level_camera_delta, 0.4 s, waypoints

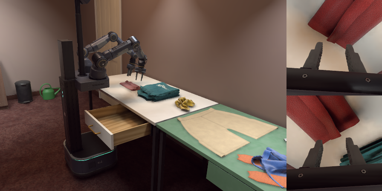R -34 605 2199, -16 97 -20, 99 15 -5, 42. L -146 607 2387, -25 97 -5, -40 -16 -90, 42. Base. Camera 1491, 1 33 94, 100 -2 0

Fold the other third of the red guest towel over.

R495498498499524482503 L496497497517476492500
